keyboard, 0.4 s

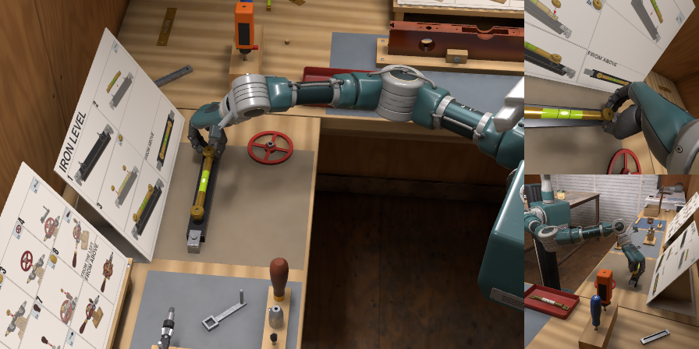R -134 1365 1331, 0 100 1, -85 0 53, 26, tips 14 26 124, 24 67 126, 6 66 125, -9 40 60, -21 40 54. Base. Camera 1426, -1 74 68, 100 1 0

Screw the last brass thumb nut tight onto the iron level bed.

> q40 x9 thumb 1 5 0 index 0 -6 0 middle 0 -5 1 ring -1 0 6 little 0 -1 5
